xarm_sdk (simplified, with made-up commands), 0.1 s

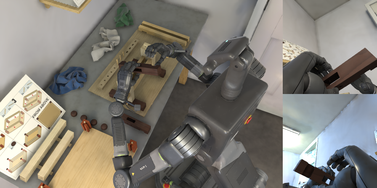R 412 -45 288, -26 97 -1, 37 11 92, 46, tips 15 17 125, 20 77 125, 4 77 125, -12 78 121, -28 80 109. L 429 56 292, 21 -94 -27, -36 18 -92, 31, tips 14 -24 124, 21 -69 125, 3 -69 125, -13 -69 122, -27 -65 109. Base. Camera -130 575 1223, 40 -38 -83, -72 -69 -3
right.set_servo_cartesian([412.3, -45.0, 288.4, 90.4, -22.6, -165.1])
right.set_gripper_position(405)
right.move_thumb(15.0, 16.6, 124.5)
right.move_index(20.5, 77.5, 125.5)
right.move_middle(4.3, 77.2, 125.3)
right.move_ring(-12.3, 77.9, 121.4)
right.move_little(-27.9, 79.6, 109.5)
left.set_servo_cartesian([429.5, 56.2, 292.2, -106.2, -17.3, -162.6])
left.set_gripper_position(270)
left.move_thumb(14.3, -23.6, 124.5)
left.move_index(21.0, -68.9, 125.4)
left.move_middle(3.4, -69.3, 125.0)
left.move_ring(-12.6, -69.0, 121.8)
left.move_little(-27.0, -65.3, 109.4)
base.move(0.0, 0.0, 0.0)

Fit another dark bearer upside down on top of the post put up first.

right.set_servo_cartesian([411.4, -45.9, 288.9, 90.6, -22.7, -165.3])
right.set_gripper_position(399)
right.move_thumb(15.0, 16.4, 124.5)
right.move_index(20.5, 77.8, 125.5)
right.move_middle(4.3, 77.8, 125.3)
right.move_ring(-12.3, 77.7, 121.4)
right.move_little(-27.6, 80.4, 109.4)
left.set_servo_cartesian([404.1, 26.6, 291.7, -94.3, -19.7, -164.3])
left.set_gripper_position(141)
left.move_thumb(14.6, -47.7, 117.5)
left.move_index(20.7, -55.2, 121.6)
left.move_middle(3.7, -63.6, 123.1)
left.move_ring(-12.3, -65.7, 121.3)
left.move_little(-27.0, -65.2, 109.4)
